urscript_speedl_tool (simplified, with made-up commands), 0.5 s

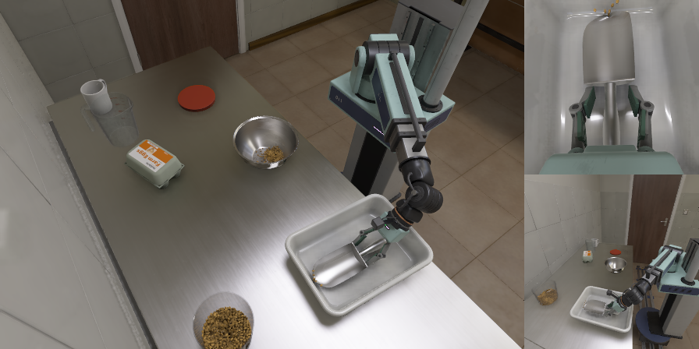R 287 960 459, -56 77 -29, -46 0 89, 55. Base. Camera 990, 0 79 61, 100 0 0

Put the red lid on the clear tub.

speedl(in_tool([0.078, -0.004, -0.103, 0.00, 0.00, 0.00]), a=5)
rq_move(109)
set_base([0.000, 0.000, 0.000])
